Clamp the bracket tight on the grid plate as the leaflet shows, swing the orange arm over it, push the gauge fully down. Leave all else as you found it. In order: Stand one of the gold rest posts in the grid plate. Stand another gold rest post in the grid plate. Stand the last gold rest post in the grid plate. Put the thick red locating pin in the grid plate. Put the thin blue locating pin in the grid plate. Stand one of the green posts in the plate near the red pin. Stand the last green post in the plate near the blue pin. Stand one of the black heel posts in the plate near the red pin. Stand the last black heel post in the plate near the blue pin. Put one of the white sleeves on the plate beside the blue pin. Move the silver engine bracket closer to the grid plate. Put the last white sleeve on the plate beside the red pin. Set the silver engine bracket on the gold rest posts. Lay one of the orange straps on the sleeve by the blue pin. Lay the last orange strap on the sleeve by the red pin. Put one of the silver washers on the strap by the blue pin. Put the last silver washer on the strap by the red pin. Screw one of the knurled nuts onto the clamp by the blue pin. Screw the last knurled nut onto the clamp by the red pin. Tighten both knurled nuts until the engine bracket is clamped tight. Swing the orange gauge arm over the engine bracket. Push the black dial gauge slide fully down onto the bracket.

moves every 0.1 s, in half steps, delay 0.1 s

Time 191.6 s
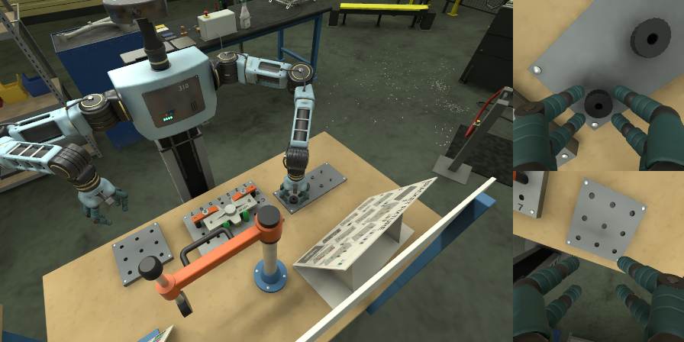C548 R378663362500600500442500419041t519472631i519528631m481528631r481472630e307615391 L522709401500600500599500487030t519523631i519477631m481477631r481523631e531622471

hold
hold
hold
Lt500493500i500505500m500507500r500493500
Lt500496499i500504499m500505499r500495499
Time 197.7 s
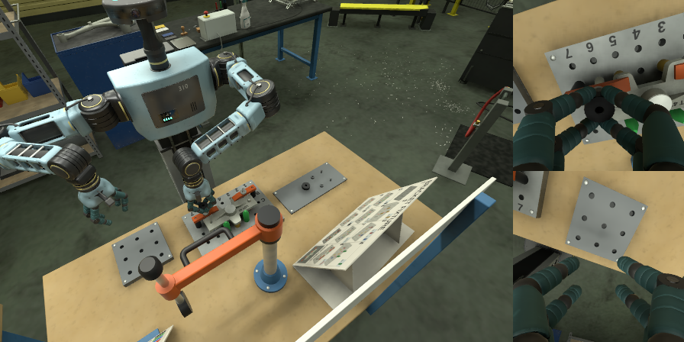C548 R378663362500600500442500419041t519472631i519528631m481528631r481472630e307615390 L440687381500600500596500530004t520510628i519490628m481493628r481508628e497614430

L499512504i503532477m504525483r504472481
L499514504i503532477m504525483r504472481
L499512504i503532477m504525484r504472481
L501510504i504532477m504525484r504472481
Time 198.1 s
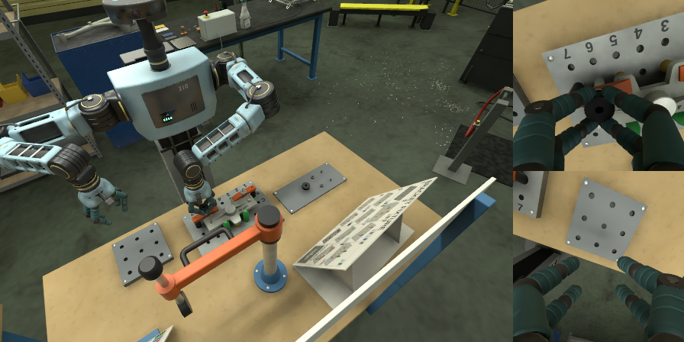C548 R378663362500600500442500419041t519472631i519528631m481528631r481472630e307615390 L440690381500600500596500530004t520510628i519490628m481493628r481508628e496615429

L501506504i504532477m504525484r504472481
Lt497483491i504532477m504525483r504472481
Li504531477m504525483r504472481
Li504531477m504525483r504472481
Li504531477m504525483r504472481
Li504531477m504525483r504472481
L499502504500508500500i504531477m504525483r504472481
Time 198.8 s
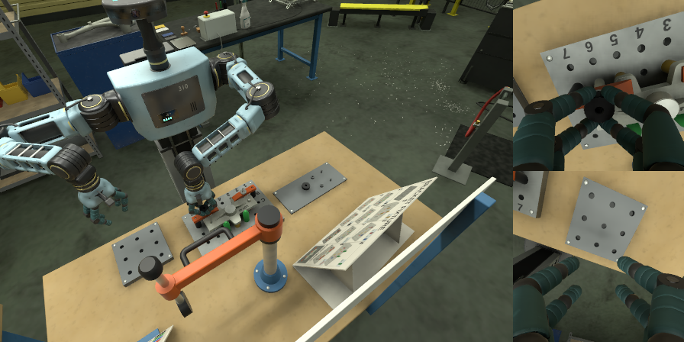C548 R378663362500600500442500419041t519472631i519528631m481528631r481472630e307615390 L440690381500600500596500530004t520510628i519490628m481493628r481508628e496615429

L499502504500546500500i504531477m504525483r504472481
L499502504500590500500i504531477m504525483r504472481
L499502504500622500500i504531477m504525483r504472481
L501502504500636500500i504531477m504525483r504472481
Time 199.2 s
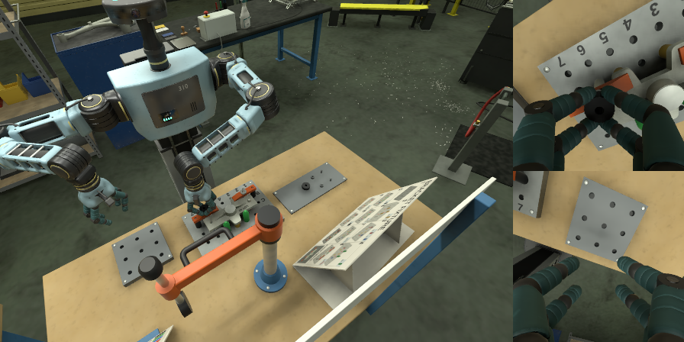C548 R378663362500600500442500419041t519472631i519528631m481528631r481472630e307615390 L440690381500600500600500499004t520510628i519490628m481493628r481508628e496616429

L501502504500640500500i504532477m504525483r504472481
L501502504500642500500i504532477m504525483r504472481
L501502504500642500500i504532477m505525483r504472481
L502502502500642500500i504532477m505525483r504472481
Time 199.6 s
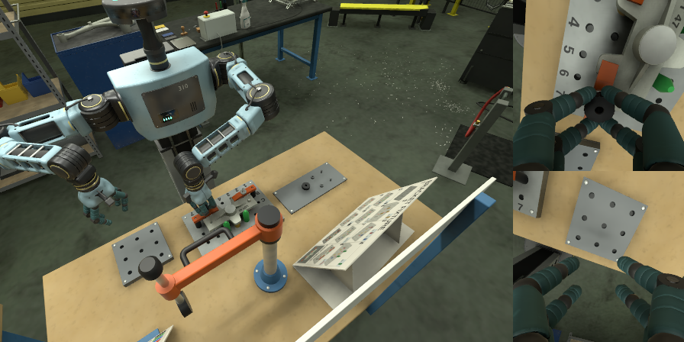C548 R378663362500600500442500419041t519472631i519528631m481528631r481472630e307615390 L440690381500600500569500427004t520510628i519490628m481493628r481508628e496617429

L502502502500642500500i504532477m505525483r504472481
L502502502500642500500i504532477m505525483r505472481
L502502502500642500500i504532477m505525483r505472481
L502502500500642500500i504532477m505525483r505472481
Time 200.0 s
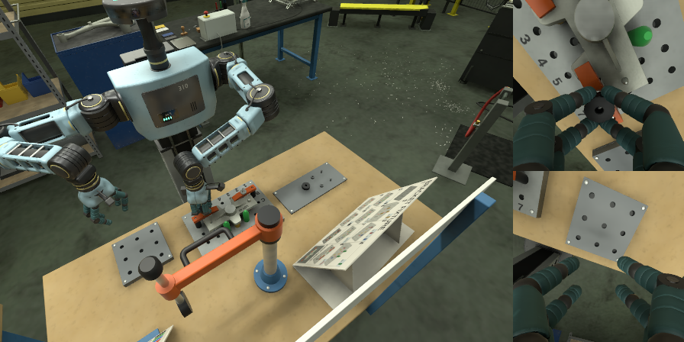C548 R378663363500600500442500419041t519472631i519528631m481528631r481472630e307615390 L440691381500600500493501400004t520510628i519490628m481493628r481508628e496617429

L500502500500642502500i504532477m505525483r505472481
L500500500500642502500i504532477m505525483r505473481e500498500
L500500500500642502500i504532477m505525483r505473481
L500500500500644500500i504532477m505525483r505473481
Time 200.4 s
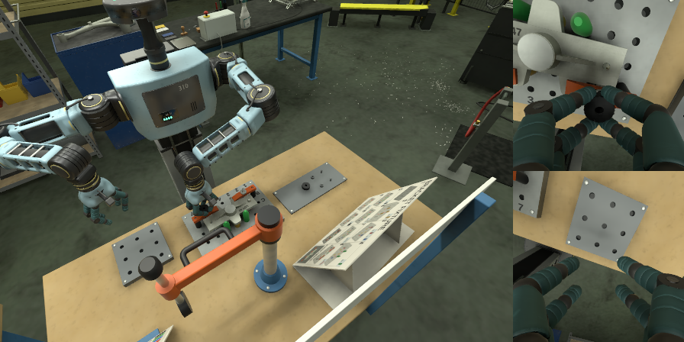C548 R378663363500600500442500419041t519472631i519528631m481528631r481472630e307615390 L440691381500600500422500437004t520510628i519490628m481493628r481508628e497618430

L498500500498644500500i504532477m505525483r505472481
L498500500500642500500i505532477m505525483r505472481
L498500500500642502500i505532477m505525483r505472482
L498500502500642500500i505532477m505525483r505473482
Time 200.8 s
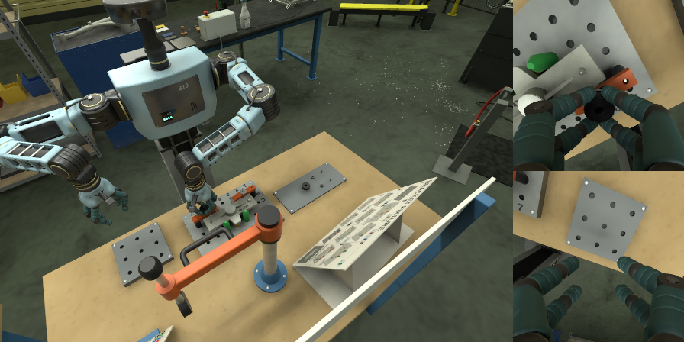C548 R378663362500600500442500419041t519472631i519528631m481528631r481472630e307615390 L441691381501600500401501514004t520510628i519490628m481493628r481508628e497617429

L498500502500642500500i505532477m505525483r505472481
L496500501500642500500t496483491i505532477m505525483r505472481
L496500501500642500500i505531477m505525483r505472481
L496500501500642502500i505531477m505525483r505472481
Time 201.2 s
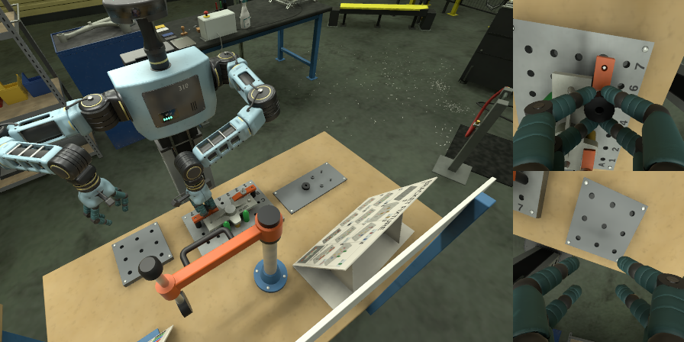C548 R378663362500600500442500419041t519472631i519528631m481528631r481472630e307615391 L441691381501600500443500582004t519510628i519490628m481493628r481508628e497618430

L497500504500642500500i505531477m505525483r505472481
L497500504500642500500i505532477m505525483r505472481
L497500504500644500500i505532477m505525483r505472481
L497500504500636500500i505532477m505525483r505472481
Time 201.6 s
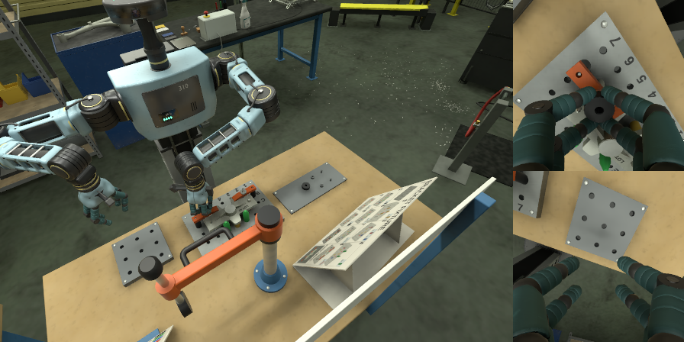C548 R378663362500600500442500419041t519472631i519528631m481528631r481472630e307615391 L440691381500600500522500598004t519510628i519490628m481493628r481508628e497618430

L497500504500598500500i505532477m505525483r505472481
Li505532477m505525483r505472481
Li505532477m506525483r505472481
Li505532477m506525483r505472481
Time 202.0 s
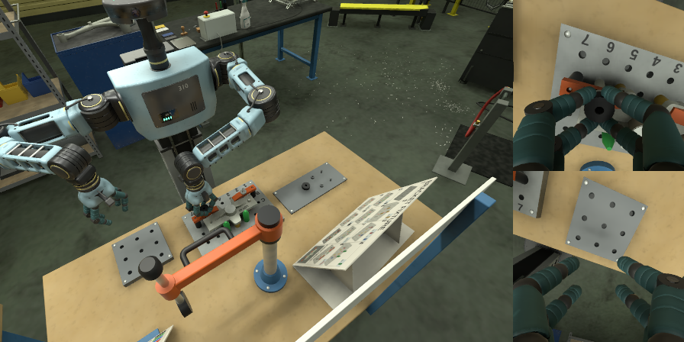C548 R378663362500600500442500419041t519472631i519528631m481528631r481472630e307615391 L440691381500600500567500574004t519510628i519490628m481493628r481508628e497619430

L499500506500502500500i505532477m506525483r505472481
Li505532477m506525483r505472481
Rt500504500i500495500m500495500r500504500 Lt499491496i502518490m503514493r503485492
L499498506t500501500i500501500m500501500r500501500
Rt500504500 L499494506t500502500i500498500m500498500r500502500
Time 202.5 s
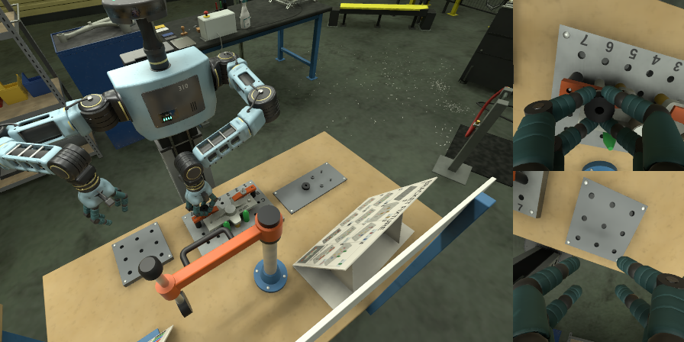C548 R378663362500600500442500419037t519474631i519527631m481526631r481473630e307615391 L440691381500600500568500573005t520511628i519489628m481493628r481509628e497618430

Rt500503500i500497500m500497500r500504500 L499486506t499504500i500496500m500496500r500504500
R509500507500492500500t500506499i500491498m500491498r500509498 L499474506t499508501i500493501m500490501r500508501
R523502511500476500500t500502500i500499500m500499500r500502500 L501456506t499510502i500490502m500487502r500511502
R542508516500454500500t500506499i500490497m500490497r500509498 L511452510500494500500t499511503i500489502m500486502r500512502
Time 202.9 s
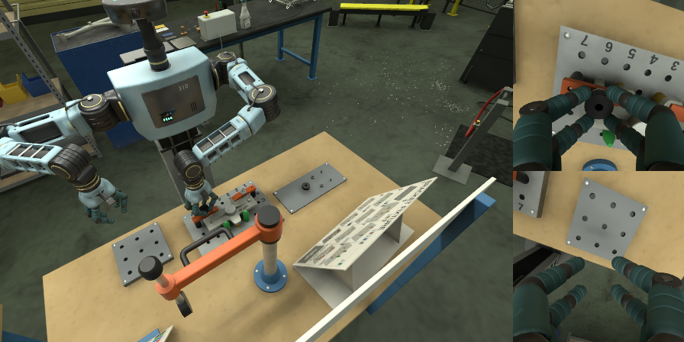C548 R379663363500600500444500417026t519479630i519520630m481520630r481479630e307615390 L440688381500600500568500573017t519517629i519483629m481486629r481515629e497618430

R560512521500436500500t500499501i500503501m500503501r500498501 L525460512500482500500t499505501i500495501m500492501r500507501
R574516523500422500500 L546476519500464500500t499501501i500498501m500497501r500503501
R579516525500416500500t500497501 L563488523500444500500t500499500
R583516528500412500500 L580498532500426500500e559486543
